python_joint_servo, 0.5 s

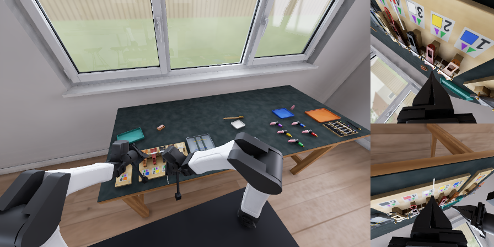R joints 42 10 132 -2 99 49, 353 -27 53, 57 30 -76, 5 91 40, 0. L joints 23 20 124 -17 82 47, 473 62 73, 67 -43 -60, -8 76 -64, 0. Camera 32 -25 710, 69 -22 -69, -30 -95 0
right.servo_j([0.737, 0.182, 2.302, -0.034, 1.732, 0.860])
right.gripper.move(0.000)
left.servo_j([0.407, 0.356, 2.170, -0.301, 1.436, 0.829])
left.gripper.move(0.000)

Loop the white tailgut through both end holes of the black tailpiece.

right.servo_j([0.740, 0.213, 2.298, -0.069, 1.732, 0.868])
